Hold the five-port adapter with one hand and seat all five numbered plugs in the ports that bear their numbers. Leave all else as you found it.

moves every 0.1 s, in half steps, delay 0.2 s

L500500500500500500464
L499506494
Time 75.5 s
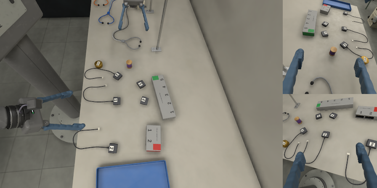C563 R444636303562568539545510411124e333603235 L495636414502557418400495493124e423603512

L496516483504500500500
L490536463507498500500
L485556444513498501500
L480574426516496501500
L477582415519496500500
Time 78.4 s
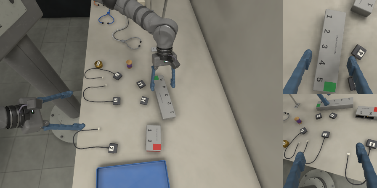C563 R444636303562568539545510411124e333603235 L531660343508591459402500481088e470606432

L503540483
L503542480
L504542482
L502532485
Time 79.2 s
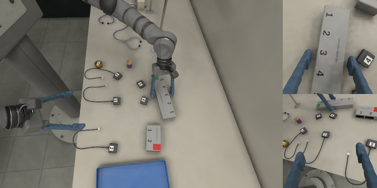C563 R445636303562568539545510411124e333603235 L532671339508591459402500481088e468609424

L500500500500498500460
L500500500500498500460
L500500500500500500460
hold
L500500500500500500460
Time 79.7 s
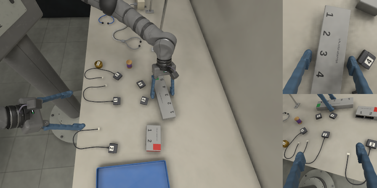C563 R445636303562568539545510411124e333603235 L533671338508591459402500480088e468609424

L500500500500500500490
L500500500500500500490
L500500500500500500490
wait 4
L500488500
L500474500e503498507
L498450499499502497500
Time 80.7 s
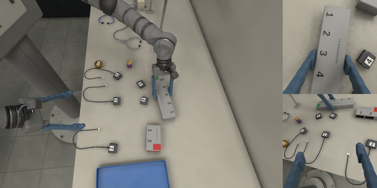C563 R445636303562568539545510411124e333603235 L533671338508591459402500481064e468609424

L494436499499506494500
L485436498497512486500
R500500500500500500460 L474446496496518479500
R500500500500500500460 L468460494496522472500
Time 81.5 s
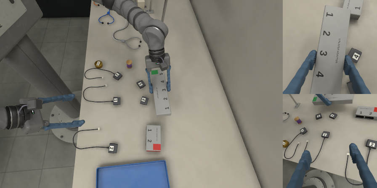C563 R445636303562568539545510411085e333603235 L527657337519587455402519495064e469609435

R574494463505476522500e611536503 L462476493494528468500
R589492459507470528500e638530508 L462476493494530468500
R597490457507468530500e658514510 L460476492495530466500
R598488464507466530500 L459474494495530466500
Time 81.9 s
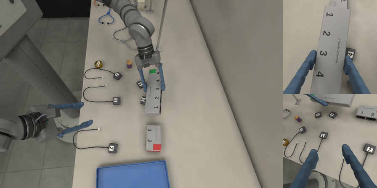C563 R455635298550573547553517417060e345606235 L520652336528581449408538511064e467612444

R597486475507466530500 L458476493495530466500
R592486503507468530500 L458474493495530466500e482518536
R589486531507468530500 L458476493495530466500e483518534
R585488557504468531500 L458474493495530466500
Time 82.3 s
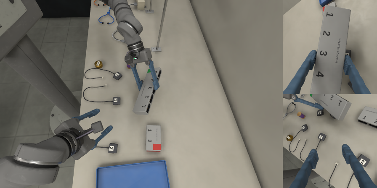C563 R471634292525577558564532430060e373607238 L513648335534573441422557526064e465614451

R583488572504468531500 L459474494495528466500
R577488578505470529500 L459476494495528466500
R571488575505472526500 L462478493494526468500
R558490559504478521500 L470482496495522474500
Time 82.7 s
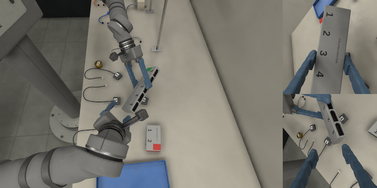C563 R486632302498576564569548445060e403600248 L506644333537565433440572536064e462616456

R542492542501484514500 L479486496497516482500
R524496522 L488492497
hold
R503500502500500500500 L498498499
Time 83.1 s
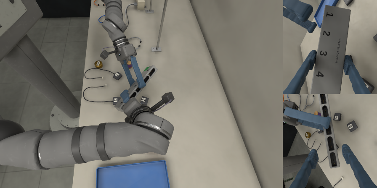C563 R495630312480573565568558456060e424589266 L501641333538557427456580541064e460617461

hold
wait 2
R498510508
R497520517
R492534528
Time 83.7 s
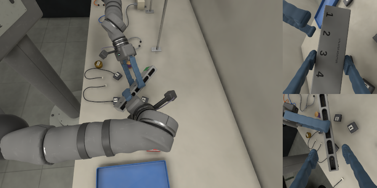C563 R496630313479573565568558456060e426587268 L500641332537557427457581541064e460617461

R490542536
R488546539
R489544538
R490536531
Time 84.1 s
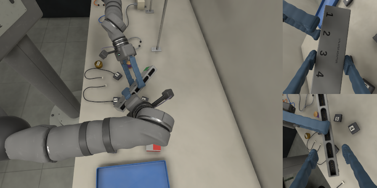C563 R495635317479573565568558456060e426591269 L500641332537557427457581541064e460617461

R491526523
R494514513
hold
hold
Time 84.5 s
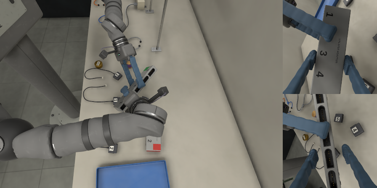C563 R493641322479573565568558456060e424597269 L500641332537557427457581541064e460617461

R500500500500500500460
R500500500500500500460
R500500500500500500460
hold
R500500500500500500460
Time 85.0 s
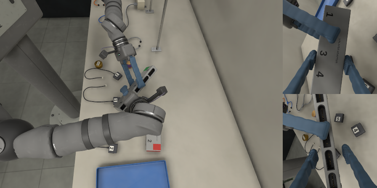C563 R493642323479573565568558456060e424598269 L500641332537557427457581541064e460617461

R500500500500500500466
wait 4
L500500500500500500524
hold
hold
hold
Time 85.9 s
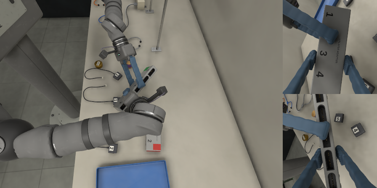C563 R493642323479573565568558456029e424598269 L500641332537557427457580541064e460617461

hold
hold
L496496507
L490486517
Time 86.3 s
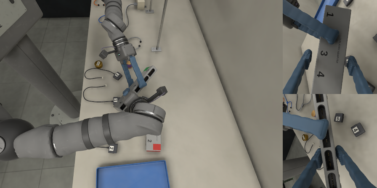C563 R493642323479573564568558456029e424598269 L501641332537557427457581541088e460617461

L480470540
R501498498 L468452563
R500502496498496496500 L460438581
R499506490496490491500 L454430589
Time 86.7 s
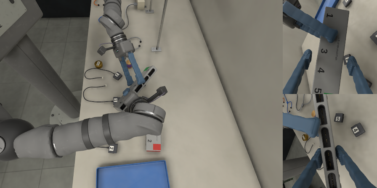C563 R493642323479573565568558456029e424598269 L498638336537557427457581541088e460616464

R496514483493484484500e494502494 L460436581
R493518477490478478500 L468452563
R493524472486472473500 L480470540500502500500
R493524470486470470500 L488486519
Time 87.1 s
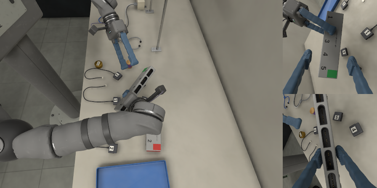C563 R492644321479577561574553459029e424597269 L491627351538557427457581541088e457609478

R493524470486470470500 L496494507
R494526468486470470500 L499498502
R493526470486470470500
R495524471486468470500
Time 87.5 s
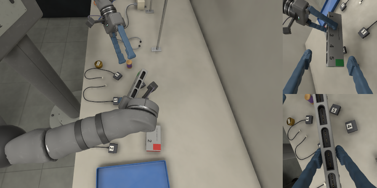C563 R491648317483584552587537468029e421597265 L489624354537557427458581541088e455606483

R493524470486468470500
R494524468487470471500
R495528471488472474500
R494534475490474475500
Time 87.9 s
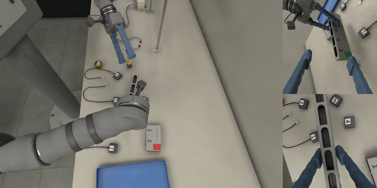C563 R490653311491591540598516485029e417597260 L489624354537557427458581541088e455606483

R495542481491480480500
R498548487494488487500
R500548493497494493500e489530503
R499542497
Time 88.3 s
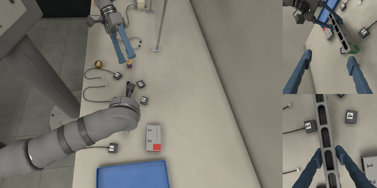C563 R489659307499594533600502498029e412599256 L489624354537557427458581541088e455606483

R500530500
R500520500
hold
hold
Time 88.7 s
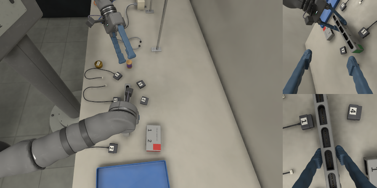C563 R489666306500595532600500500029e411604257 L489624354537557427458581541088e455606483

hold
R500502500500500500523
hold
hold
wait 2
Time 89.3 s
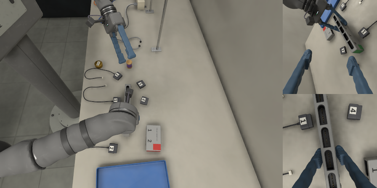C563 R489667306500595532600500500029e411604257 L489624354537557427458581541088e455606483

hold
R498498499 L500500500499500502460
R500488496 L501498503498496503460
R501474491 L501496506498492508460
R502452485498498499503 L502492508495486516460
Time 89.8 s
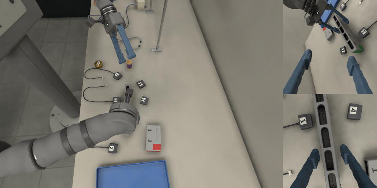C563 R489667306500595532600500500052e411604257 L489624354537557427457581541088e455606483

R505436480497494498503 L504488512493480524482
R516434482493486496503 L506486513490476527500
R523444489488476493500 L507484516488472530500
R534456498484468488500 L507484516489472533500
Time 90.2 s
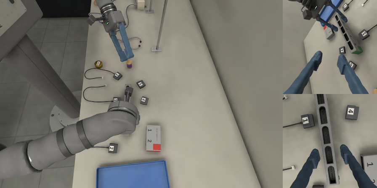C563 R490660304500595532600499501053e411600255 L490623356538558428448578535038e455606483

R539464501482464487500 L507482516489470533500
R541472506481462486500 L507482516489470533500
R540480511479462485500 L507484516489470533500
R533490518479460485500 L506484518489472533500
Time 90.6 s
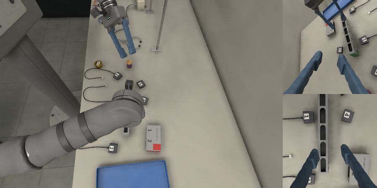C563 R495652303502597524598494518055e416592257 L491620358538560430430568520038e455606483

R528502527479460485500 L507484516490472531500
R524512534479460485500 L507482516490470531500
R520520540479460485500 L507482516489470533500
R519522542479460485500e518508528 L506484518487470532500
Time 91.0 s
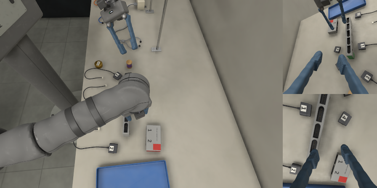C563 R501649305506599513590489541055e421587262 L492617361538563433416554503038e456606482

R519524542481460486500 L507484519487472532500
R519524542481460486500 L506484518489472533500
R519524542481462486500 L507482516489472533500
R518524544480462483500 L505484515490472531500
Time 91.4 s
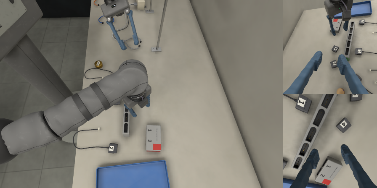C563 R504653312513599503577488563055e425588267 L493614364537566435408536484038e456606482

R518524544480460483500 L505484515490474527500
R518524544480460483500 L504488512494480522500
R519522542481460486500 L505492508495484516500
R517522541481462486500 L502496504
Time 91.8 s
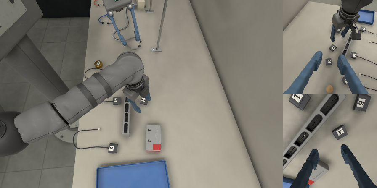C563 R507657320522597495559491580055e428588271 L494611367535569436407517467038e457606481

R516520538482464487500
R513516532486472489500e510494518
R510512522491480492500e509488512
R505506510
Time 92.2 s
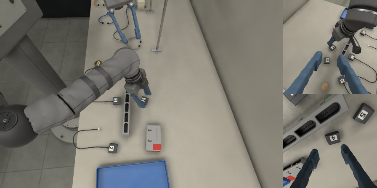C563 R510661327532594490538497592055e430589275 L494610368535570437409509460038e457605481

hold
R499500502500498500500
hold
hold
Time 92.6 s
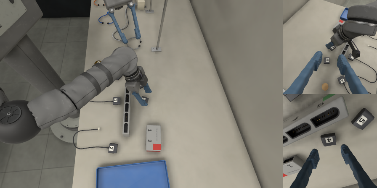C563 R512663330536593489530500596055e432587277 L494610368535570437409509460038e457605481

R500512500
R500526500
R499540502
R499546502
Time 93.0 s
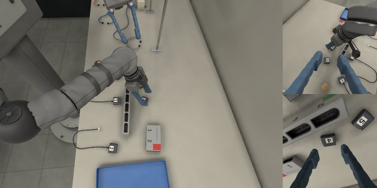C563 R512663330536593489529500596055e432587277 L494610368535570437409509460038e457605481

R500540500
R500532500
R500518500
hold
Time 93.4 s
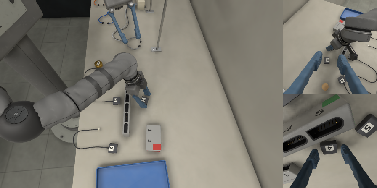C563 R512671330536593489529500596055e431591278 L494610368535570437409509460038e457605481

hold
R500500500500500500460
R500500500500500500460
R500500500500500500460
R500500500500500500460
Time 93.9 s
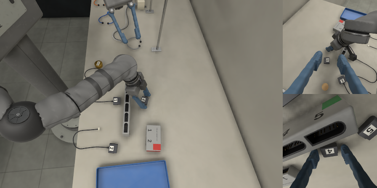C563 R512672330536593489529500596055e431593279 L494610368535570437409509460038e457605481

R500500500500500500490
R500500500500500500490
R500500500500500500490
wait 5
R500488500 L500500500499498502500
R500474500 L500500500500498504500
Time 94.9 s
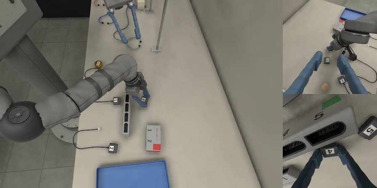C563 R512672330536593489529500596039e431593279 L494610368535570437409509460038e457605481

R499458502504506500500 L500500500498494508500
R497450505511512502500 L500500500496492510500
R492456509520522503500 L500500500495490511500
R490464513526528504500 L500500500495490511500
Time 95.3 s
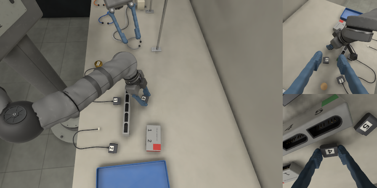C563 R511668330536593490531498595039e431591278 L494610368534570437410506458038e457605480

R488472516530532504500 L500500500497488512500
R488476516530534504500e484522481 L500500500497488512500
R490478517533534504500e483526482 L500500500496488514500
R490478517533536504500 L500500500494490513500
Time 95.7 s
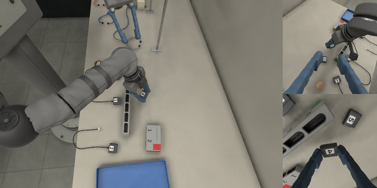C563 R510661332533594498546486588039e430589275 L494610368533571438412499452038e458606479

R490476517533536504500 L500500500494490513500
R488476519533536504500 L500500500495488511500
R490476517531534503500 L500500500497488512500
R488478516533534504500 L500500500497488512500
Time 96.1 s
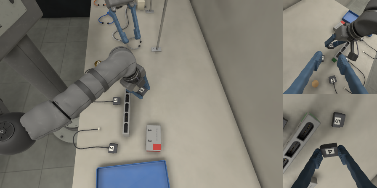C563 R508657335532594510564471571039e427593272 L494610368532572438416491447038e458607478

R490476517533534504500 L500500500496490514500
R490478517532536506500 L500500500494490513500
R490476517530536504500 L500500500494488513500
R490476517531534503500 L500502500495488511500
